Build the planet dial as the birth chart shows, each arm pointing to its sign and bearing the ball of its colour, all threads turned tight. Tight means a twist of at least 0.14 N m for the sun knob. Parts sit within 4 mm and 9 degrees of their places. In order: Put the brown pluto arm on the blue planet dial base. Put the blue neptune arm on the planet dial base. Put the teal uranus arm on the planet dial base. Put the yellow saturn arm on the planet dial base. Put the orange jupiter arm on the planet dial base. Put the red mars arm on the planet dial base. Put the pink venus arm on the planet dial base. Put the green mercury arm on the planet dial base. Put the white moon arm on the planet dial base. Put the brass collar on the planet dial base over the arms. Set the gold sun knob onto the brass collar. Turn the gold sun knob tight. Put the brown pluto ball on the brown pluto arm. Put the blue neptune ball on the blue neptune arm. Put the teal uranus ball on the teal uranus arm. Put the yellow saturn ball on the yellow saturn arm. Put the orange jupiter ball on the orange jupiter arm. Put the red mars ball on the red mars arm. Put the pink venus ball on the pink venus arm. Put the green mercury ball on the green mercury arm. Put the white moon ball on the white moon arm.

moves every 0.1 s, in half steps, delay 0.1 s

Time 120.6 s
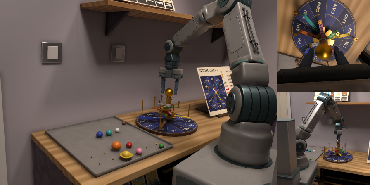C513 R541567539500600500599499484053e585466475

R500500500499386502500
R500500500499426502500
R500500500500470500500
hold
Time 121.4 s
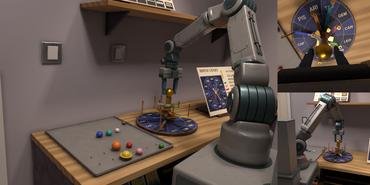C513 R541566539500600500588500547042e590468476

R498500499500500500490
R498500499500500500490
R498500499500500500490
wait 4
R498500499500548500504
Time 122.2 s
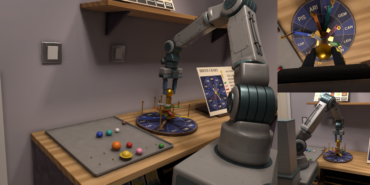C513 R541566539500600500588500547042e590468476

R498500499500598500500
R498500499500622500500
R498500499500622500500
R500500500500622500500
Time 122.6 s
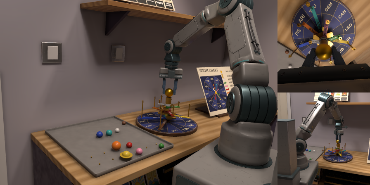C513 R541567539500600500596500473042e584466474

R500500500500624500500
R500500500500624500500
R500500500500624500500
R500500500501622498500
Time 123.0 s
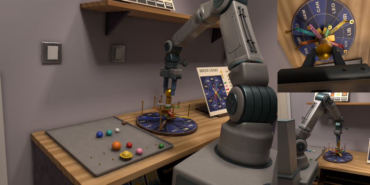C513 R541567539500600500541500409042e577464471

R500500500501622498500
R501500498500622500500
R501500498500624500500
R501500498500624500500
